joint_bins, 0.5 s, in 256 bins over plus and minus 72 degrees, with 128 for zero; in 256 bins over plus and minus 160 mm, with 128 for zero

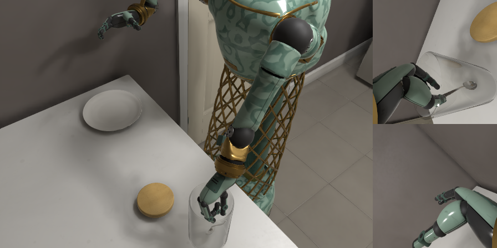R joints 143 10 -26 141 -54 99 101, 400 -161 328, 43 90 11, 90 -43 -5, 81, tips 13 -10 103, 18 89 104, 3 90 105. L joints 133 21 -8 101 44 14 -77, 458 340 126, -5 34 -94, -100 -1 5, 7, tips 13 -25 105, 13 -53 106, 5 -37 63. Torso joints 659. Camera 734 596 825, -40 -55 -73, -81 59 0

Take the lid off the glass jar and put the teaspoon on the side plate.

128 128 128 128 128 128 128 255 128 128 128 128 128 128 128 128 128 119 136 134 125 120 135 130 25 128 128 128 128 128 128 128 128 128 128
